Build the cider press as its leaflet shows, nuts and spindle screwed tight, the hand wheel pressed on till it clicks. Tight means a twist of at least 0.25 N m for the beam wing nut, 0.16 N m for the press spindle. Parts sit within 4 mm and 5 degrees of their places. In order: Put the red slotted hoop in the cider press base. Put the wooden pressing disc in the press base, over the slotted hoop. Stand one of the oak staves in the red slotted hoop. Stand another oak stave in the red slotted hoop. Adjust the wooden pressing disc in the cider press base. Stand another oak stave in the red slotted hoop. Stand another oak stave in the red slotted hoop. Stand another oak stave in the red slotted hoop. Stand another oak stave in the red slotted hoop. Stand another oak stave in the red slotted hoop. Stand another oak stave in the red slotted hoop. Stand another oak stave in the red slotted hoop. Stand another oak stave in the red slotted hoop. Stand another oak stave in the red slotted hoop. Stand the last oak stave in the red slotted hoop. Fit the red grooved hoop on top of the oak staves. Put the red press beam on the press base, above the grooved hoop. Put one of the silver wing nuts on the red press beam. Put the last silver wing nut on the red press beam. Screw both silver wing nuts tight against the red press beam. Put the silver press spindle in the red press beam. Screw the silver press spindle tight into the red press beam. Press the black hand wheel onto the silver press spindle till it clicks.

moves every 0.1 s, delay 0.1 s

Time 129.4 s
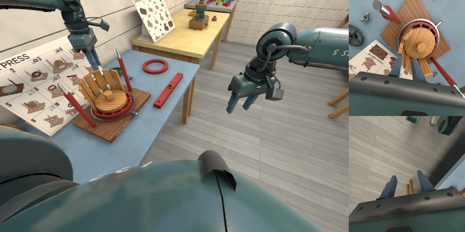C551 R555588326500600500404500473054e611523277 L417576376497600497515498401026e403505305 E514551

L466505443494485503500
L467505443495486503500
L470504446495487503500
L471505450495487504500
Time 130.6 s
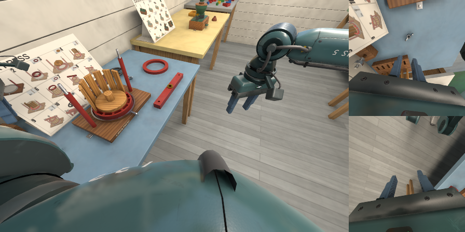C551 R555588326500600500404500473054e612523277 L376580307489596475569489429026e381499251 E514551

L465503444496486506500
L466503443496486507500
L466504443496486507500
L466503444496487507500
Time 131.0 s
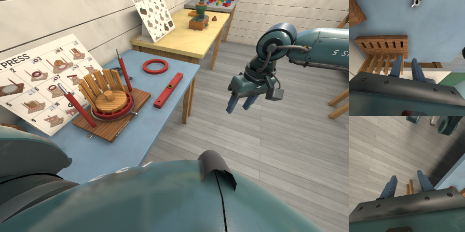C551 R555588326500600500404500473054e612523277 L361581282487593467583493445026e387493238 E514551

L468503449496488507500
L475502460497491506500
L483501474498494505500
L492500487
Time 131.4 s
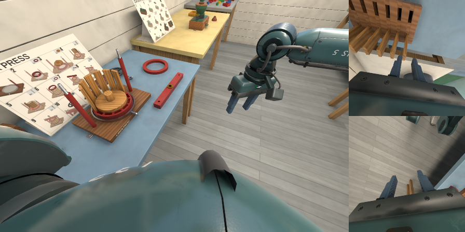C551 R555588326500600500404500473054e612523277 L348583260485590460592498461026e391490231 E514551

L497500496
L499500499
hold
hold
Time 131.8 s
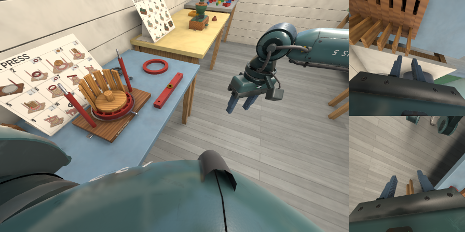C551 R555588326500600500404500473054e612523277 L346583257484590459593500463026e392490231 E514551

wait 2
L500511501
L500521502
L500523501
L500519500
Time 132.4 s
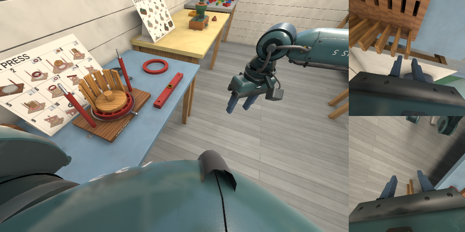C551 R555588326500600500404500473054e612523277 L346587257484590459593500463026e390492232 E514551

L500511500
hold
hold
L500500500500500500474
